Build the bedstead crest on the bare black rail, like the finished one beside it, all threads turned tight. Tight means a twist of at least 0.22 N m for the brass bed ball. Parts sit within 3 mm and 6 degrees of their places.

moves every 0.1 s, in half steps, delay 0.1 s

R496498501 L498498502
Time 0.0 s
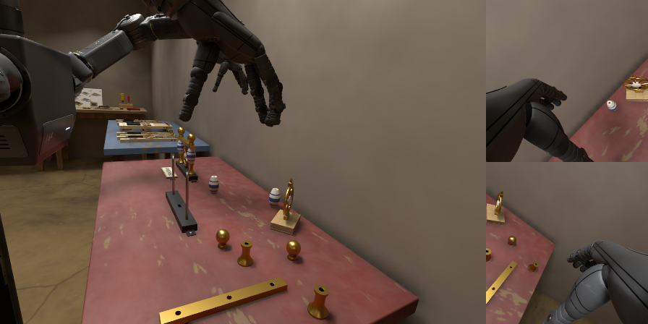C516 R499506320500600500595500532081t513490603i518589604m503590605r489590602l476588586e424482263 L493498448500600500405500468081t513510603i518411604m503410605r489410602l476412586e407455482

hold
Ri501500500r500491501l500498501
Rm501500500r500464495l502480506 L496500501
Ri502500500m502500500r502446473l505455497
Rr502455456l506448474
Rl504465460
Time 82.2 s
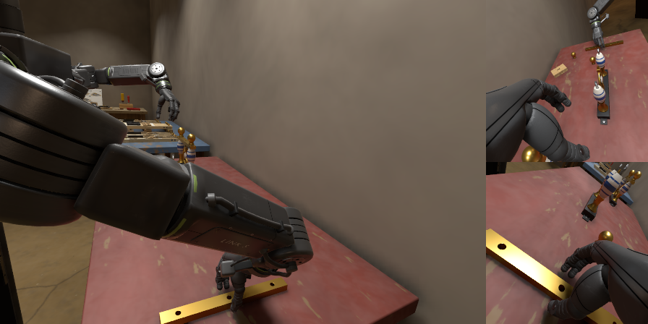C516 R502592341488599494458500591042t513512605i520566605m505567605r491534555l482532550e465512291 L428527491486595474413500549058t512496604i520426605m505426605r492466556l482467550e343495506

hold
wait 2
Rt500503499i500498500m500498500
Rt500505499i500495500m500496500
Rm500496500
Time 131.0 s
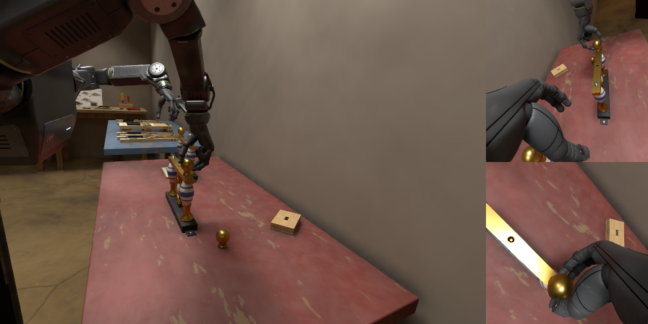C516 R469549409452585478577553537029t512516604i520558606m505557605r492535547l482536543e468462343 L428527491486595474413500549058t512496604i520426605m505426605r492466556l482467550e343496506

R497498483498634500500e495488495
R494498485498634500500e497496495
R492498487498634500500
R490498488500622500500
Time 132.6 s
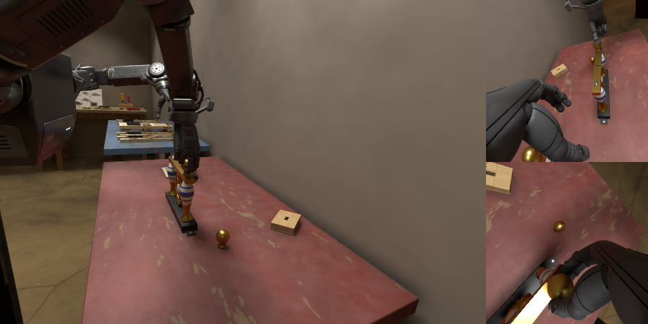C516 R469549408475585546542552426032t512514604i520559606m505558606r492535547l482536543e464457344 L428527491486595474413500549058t512496604i520426605m505426605r492466556l482467550e343496506

R502500500500452500500t500497500i500503500m500503500
R504500503500418500500t500495500i500508499m500509499r500499503l500498502e518522489
R507500505500392500500t500498500m500507499l500499502
R507498507500376500500t501500500i500505500r500499506l500499504
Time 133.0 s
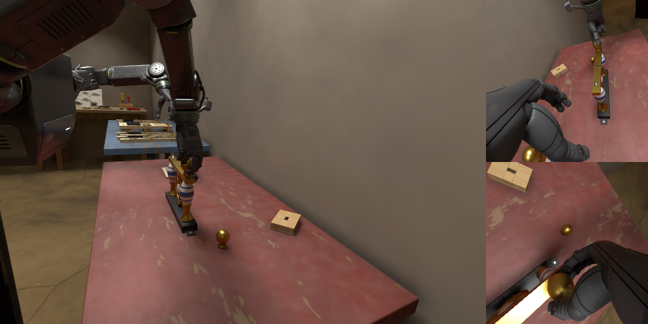C516 R469549408464585538559552438039t512511604i520563606m505562606r492535547l482535543e466459342 L428527491486595474413501549058t512496604i520426605m505426605r492466556l482467550e343496506

R505498509500368500500t500501500m500501500l500499502e524536490
R500498510502366500500t500501500l501498503e521536495
R496500510502366500500r500500503l501499503e518536499
R494500509502366500500l501500503e518538501
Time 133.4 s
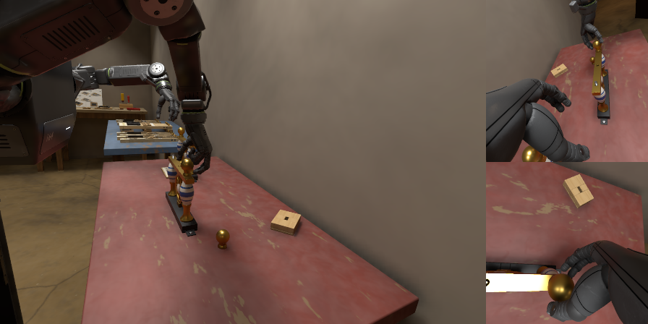C516 R469549409447585503585553495044t513511604i520568606m506567605r492534553l482533547e470465340 L428527491486595474413500549058t512496604i520426605m505426605r492466556l482467550e343496506

R495498507500366498500e518538503
R493498507500366500500e517538507
R489500504500366500500l500500501e517540509
R487500504502366500500e515538509
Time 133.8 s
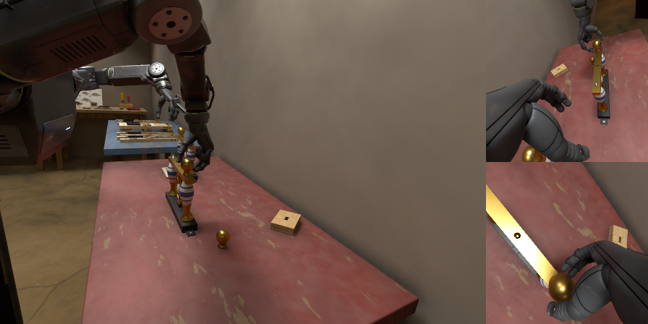C516 R469549409461585465563553557044t513511604i520568606m506567605r492534555l482533549e473471340 L428527491486595474413500549058t512496604i520426605m505426605r492466556l482467550e343496506

R488500502502366500500e513534508
R486498498502366500500e511532510
R487500496500366500500e509528510
R487500494500366500500e507526507
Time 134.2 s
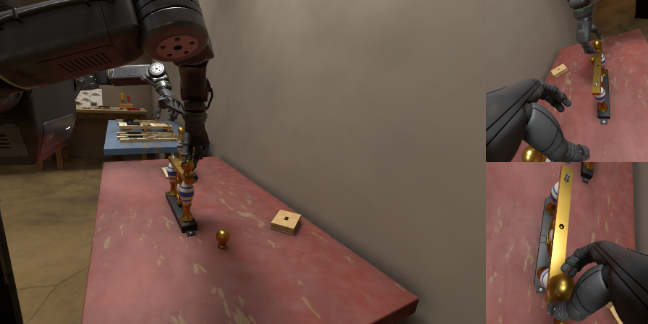C516 R468549410498585447503553585044t513511604i520568606m506567605r492534555l482533550e475477342 L428527491486595474413500549058t512496604i520426605m505426605r492466556l482467550e343496506

R487498492500366500500e503512509
R487498490500366500500e499500506
R490498488500366500500e495486507
R492500487500366500500e493482505
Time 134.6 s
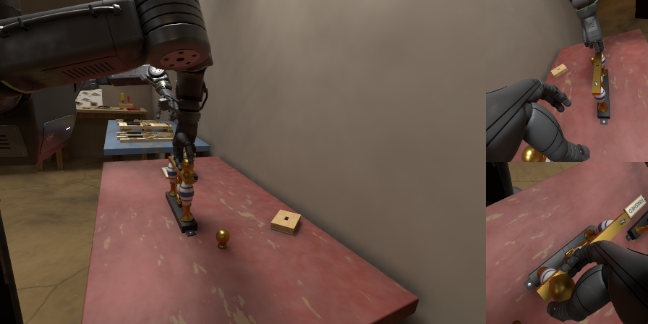C516 R467549409536585462441553561044t513511604i520568606m506567605r492534555l482533550e476479343 L428527491486595474413500549058t512496604i520426605m505426605r492466556l482467550e343496506

R496500485500366500500e492478501
R498500486500366500500e492476499
R500498486500366500500e490474498
R502498486500366500500e491474494
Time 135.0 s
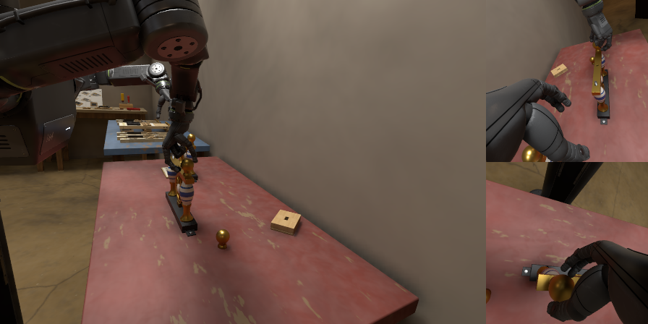C516 R467549408553585499415553501044t513511604i520568606m506567605r492534555l482533550e474475342 L428527491486595474413500549058t512496604i520426605m505426605r492466556l482467550e343496506

R504500487500366500500e489474492
R506498487500366500500e492480489
R508498489498370500500e501498484
R508498491498388500500e505506483
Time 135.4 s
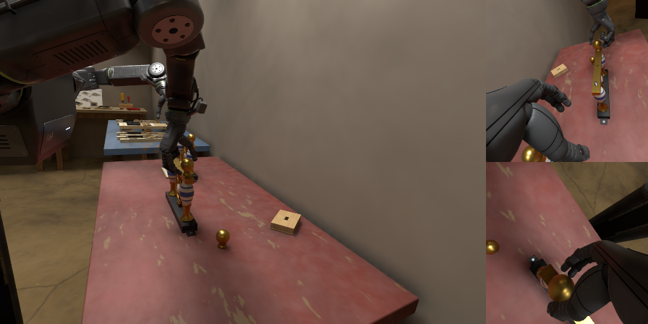C516 R467549408537585537440553440044t513511604i520568606m506567605r492534555l482533550e473471341 L428527491486595474413500549058t512496604i520426605m505426605r492466556l482467550e343496506

R505500495500412500500e506512487
R503500496500446500500
hold
hold
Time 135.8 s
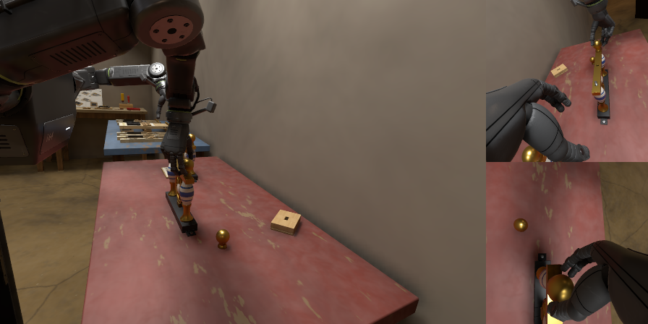C516 R468549407512585551481552417044t513511604i520568606m506567605r492534555l482533550e474472338 L428527491486595474413500549058t512496604i520426605m505426605r492466556l482467550e343496506

hold
hold
Rt500503500i500497499m500498500
Rt500505500i500494499m500495500
Ri500495500
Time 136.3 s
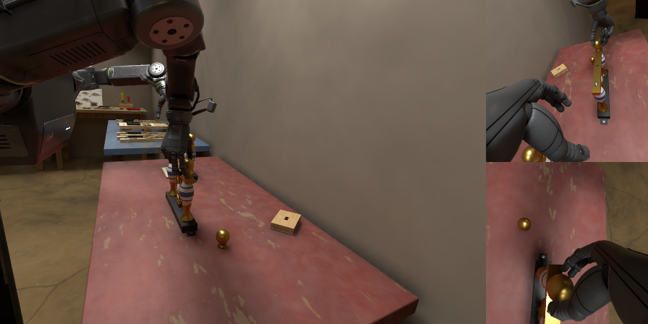C516 R468549407510585551484552416042t513512604i520566605m505566605r492534555l482533550e474472338 L428527491486595474413500549058t512496604i520426605m505426605r492466556l482467550e343496506

Rt500501500i500496500m500495500
Rt500499500i500496500m500495500
Ri500495500m500495500
Ri500495500m500495500
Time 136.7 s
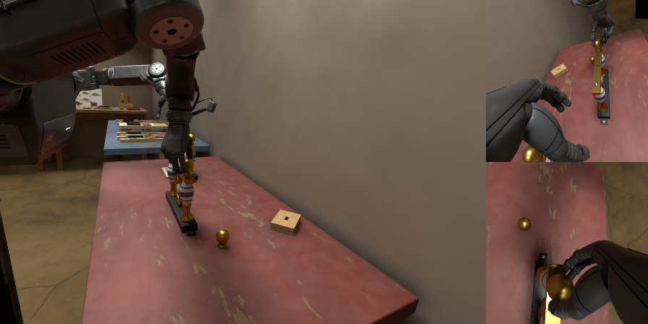C516 R468549408510585551484552416035t513513604i520560605m505560605r492534555l482533550e474472338 L428527491486595474413500549058t512496604i520426605m505426605r492466556l482467550e343496506

R498498498500504500500i500496500m500495500
R496498499500522500500t500503500i499499500m500499500
R494498501500548500500t500509499i499497499m500497499r500500499l500500499
R491500503500580500500t501515498i499494499m500495498r500500497l500500498e493488519
R489500504500608500500t502515497i499493498m499493497e490482525
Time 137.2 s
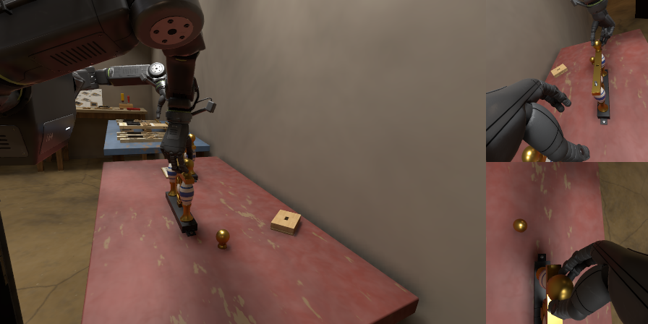C516 R468549407516585550475552418032t512514604i520558605m506558606r492534555l482533550e473472339 L428527491486595474413500549058t512496604i520426605m505426605r492466556l482467550e343496506

R489498504500624500500t502516497i499491498m499491497l501500498e487478528
R491498507500632500500i499491498r500500498l501500498e487478528
R493498507500634500500r500500498e485478528
R494498509500634498500r499500498l500500498e492490523
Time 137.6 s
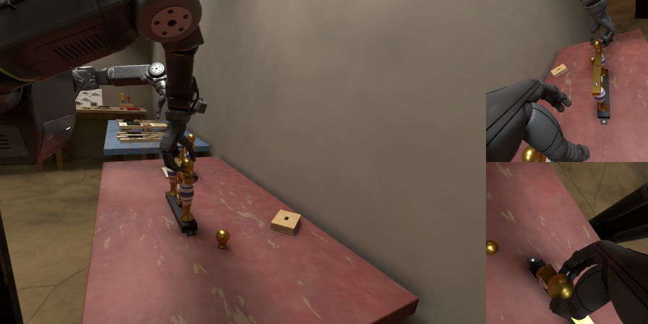C516 R467549408544585528429552452029t512515604i520557605m505557605r492534552l483533547e471468343 L428527491486595474413500549058t512496604i520426605m505426605r492466556l482467550e343496506

R498498510500634498500e500504514
R500500510502634500500t504515497r500500498l500500498e505514507
R503500509502634500500e503510505
R505498507502634500500e504510501
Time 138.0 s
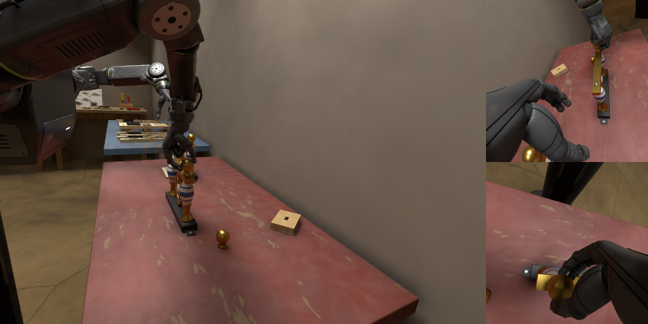C516 R467549409551585488417553517029t511516604i520557605m505558605r492534550l482533546e471468346 L428527491486595474413500549058t512496604i520426605m505426605r492466556l482467550e343496506

R507498505500634500500r500501498l500501499
R510498504500634500500e503504496
R510500502500634498500
R511500498500634498500e499494494
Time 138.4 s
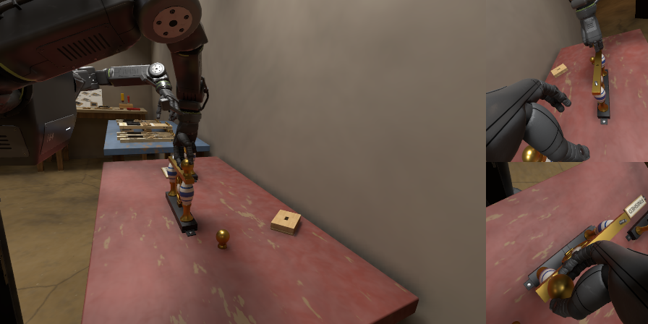C516 R468549410527585455454552572029t512516604i520557606m505558605r492534548l482534544e471468346 L428527491486595474413500549058t512496604i520426605m505426605r492466556l482467550e343496506

R511498496500634498500r499501499l500501499e497490491
R511498494500634500500e491480492
R510498491500634500500e487474496
R508498489500634498500e489480492
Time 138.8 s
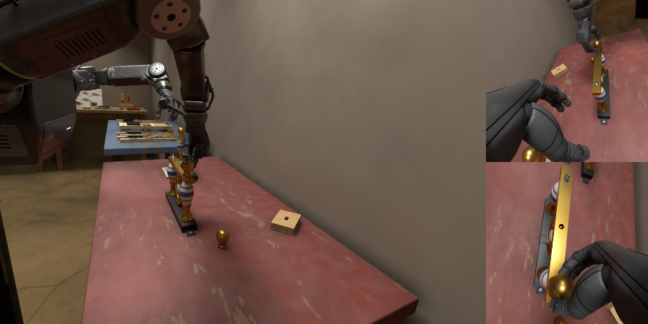C516 R469549410487585449519553583029t512516604i520557606m505558605r491535547l482535543e470467345 L428527491486595474413500549058t512496604i520426605m505426605r492466556l482467550e343496506

R506498487500634498500e487476494
R505500485500634500500e491482492
R503498484500634500500e489480494
R501500484498634500500e493488493
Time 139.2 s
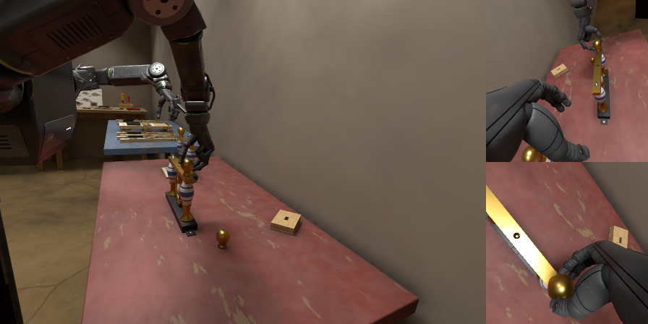C516 R469549409455585474573552545029t512516604i520557606m505558605r491535547l482535543e468462343 L428527491486595474413500549058t512496604i520426605m505426605r492466556l482467550e343496506

R497498483498634500500e493488495
R495498483498632500500e499496492
R492500485500632500500e496492497
R490500486500630500500e489484508
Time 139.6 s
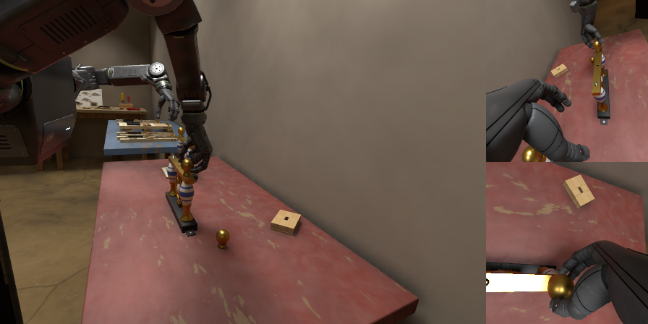C516 R469549408449585514582553479029t512516604i520557606m505558605r491535547l482535543e467460342 L428527491486595474413500549058t512496604i520426605m505426605r492466556l482467550e343496506

R490498488498612500500
R491498490498588500500e490490513
R495498493498554500500t503515497i498490497r500501500e497498506
hold
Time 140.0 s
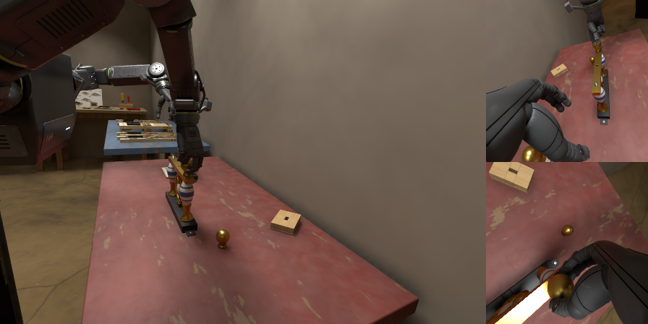C516 R469549408469585542551552432029t512516604i520557606m505557605r491535547l482535543e465457343 L428527491486595474413500549058t512496604i520426605m505426605r492466556l482467550e343496506

hold
hold
hold
Rt502512498i499493498m500494498
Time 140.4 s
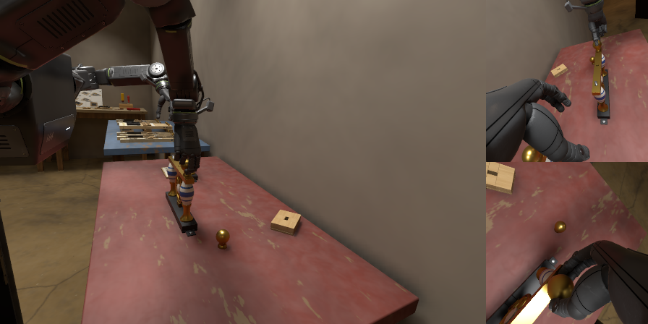C516 R469549408474585545543552426031t512514604i520558606m505558606r491536547l482535543e465457343 L428527491486595474413500549058t512496604i520426605m505426605r492466556l482467550e343496506

R498498498t501504500i500498500m500498500
Rt500499500i500501500m500501500
R498498498502496500500t500499500i500501500m500501500
R500500500502478500500t500498500i500502500m500502500
R502500500500452500500t500498500i500502500m500502500
R504500503500418500500t500495500i500507500m500507500r500499501l500499501
R505498505500392500500t500497500i500508500m500508500l500500502e521530485
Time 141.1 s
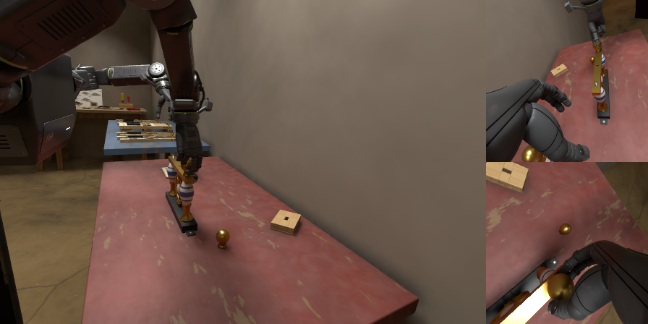C516 R469549408467585540555552435035t512512605i520560606m505560606r491536547l482535543e466459342 L428527491486595474413501549058t512496604i520426605m505426605r492466556l482467550e343496506

R505498507500376500500t500499500i500506500r500498505l500498504
R503500509500368500500t500501500r500499504l500499502e522536491
R500500510500366500500l501499504e521538495
R498498510502366500500r500501503l501499503e518534499
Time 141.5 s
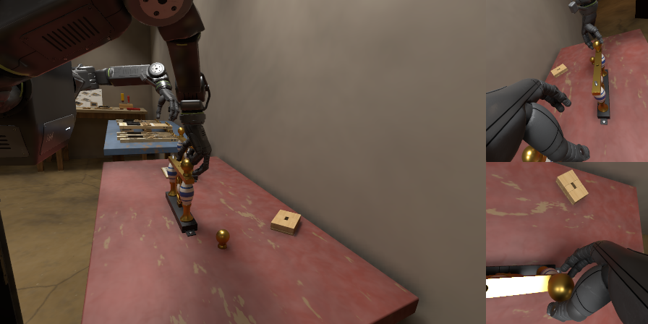C516 R469549409448585507584552488044t512511604i520567606m505567606r492534551l481533546e469464340 L428527491486595474413500549058t512496604i520426605m505426605r492466556l482467550e343496506

R496498510502366500500l501499503
R493500507502366500500r500500503l500500501
R491500507500366500500l500500501
R489500504500366500500e513534510
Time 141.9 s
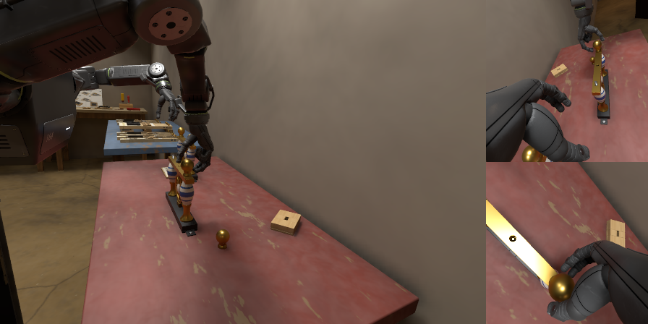C516 R469549409458585468567553552044t512511604i520567606m505568606r492534554l482533549e473470340 L428527491486595474413500549058t512496604i520426605m505426605r492466556l482467550e343496506

R487498504500364500500e510530512
R488498502502364500500e510530512
R486498500502366500500e511530510
R487500496502366500500e509530508
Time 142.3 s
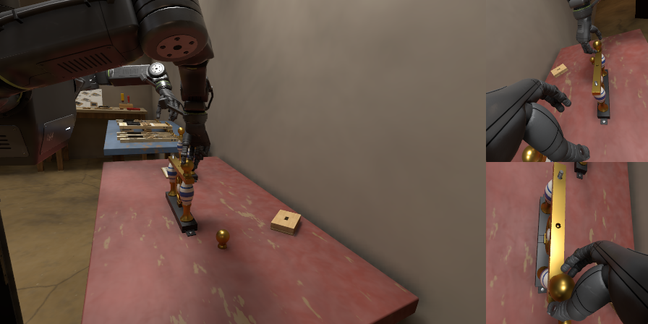C516 R468549410494585448509553584044t512511604i520567606m505568606r492534555l482533550e475476341 L428527491486595474413501549058t512496604i520426605m505426605r492466556l482467550e343496506

R487500494500366500500e507526507
R487500492500366500500e500506510
R489498490500366500500e496492510
R492498489500366500500e495484507
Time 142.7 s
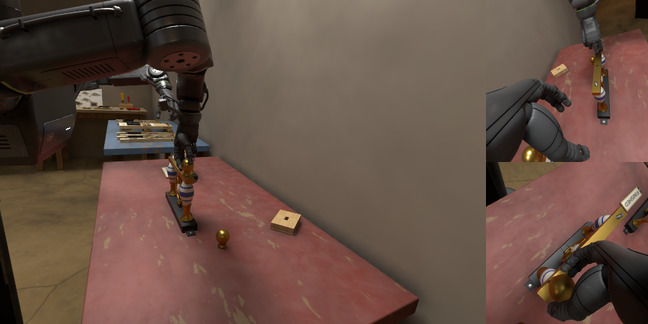C516 R467549409533585459446552566044t512511604i520567606m505568606r492534555l482533550e476480342 L428527491486595474413500549058t512496604i520426605m505426605r492466556l482467550e343496506

R492498487500366500500e493480505
R494500485500364500500e494482499
R499500484500364500500e490474498
R501500484500366500500e493480495
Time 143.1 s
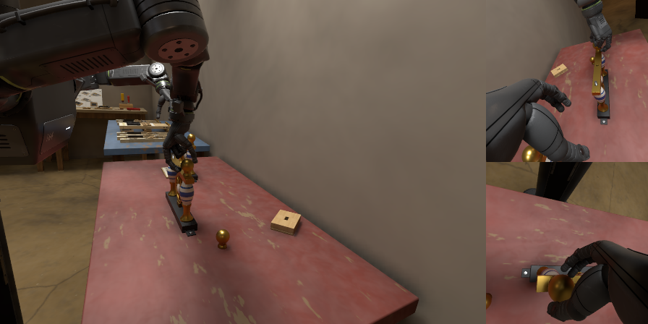C516 R467549409552585495415553507044t512511604i520567606m505568606r492534555l482533550e475476343 L428527491486595474413500549058t512496604i520426605m505426605r492466556l482467550e343496506

R502498486500366500500e491476492
R504498488500370500500e493480491
R506498491500388500500e491478492
R504500490500412500500e495488493
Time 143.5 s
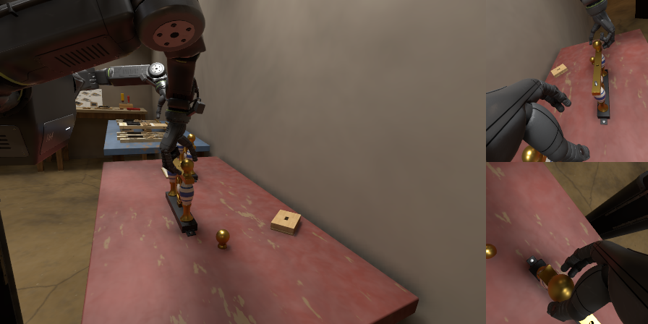C516 R467549408540585534435553445044t512511604i520567606m505568606r492534555l482533550e473472341 L428527491486595474413501549058t512496604i520426605m505426605r492466556l482467550e343496506

R503500494500446500500
hold
hold
R498498498
